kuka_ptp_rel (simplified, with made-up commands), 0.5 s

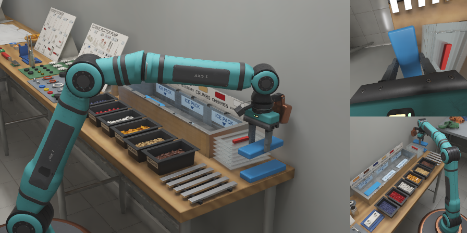R joints -23 20 75 -1 85 -41, 796 311 110, 0 -1 -100, -90 44 0, 54. Camera 1153 -1058 782, -40 83 -38, 90 43 -1

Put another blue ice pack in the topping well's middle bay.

PTP_REL {A1 -4.61, A2 -7.20, A3 4.55, A4 0.18, A5 2.52, A6 -12.34}
GRIP(44.4)
